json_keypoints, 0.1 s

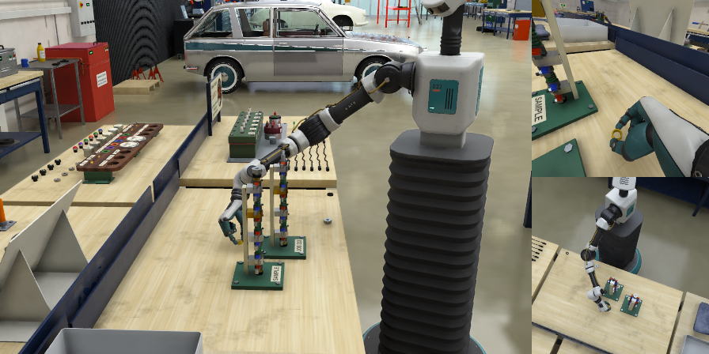R 394 -590 787, 25 43 -87, 87 -50 0, 9, tips 15 28 124, 16 59 126, 7 44 68, -10 41 61, -21 40 55. Base. Camera 1877 212 1587, -86 -40 -32, -42 91 -1
{"arm": {"points": [364.2, -641.5, 890.6, 381.4, -582.5, 786.5, 406.2, -596.7, 786.5], "thumb": [15.1, 28.0, 124.4], "index": [16.1, 59.4, 125.7], "middle": [6.5, 43.6, 67.8], "ring": [-10.3, 41.3, 60.6], "little": [-21.3, 40.1, 55.1]}, "base": [0.0, 0.0, 0.000]}

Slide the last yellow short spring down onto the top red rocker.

{"arm": {"points": [367.8, -646.0, 906.4, 389.8, -589.3, 802.5, 407.0, -599.6, 802.4], "thumb": [15.9, 32.9, 123.4], "index": [16.7, 55.1, 124.4], "middle": [6.5, 43.5, 67.5], "ring": [-10.5, 41.5, 60.3], "little": [-20.8, 40.2, 55.3]}}
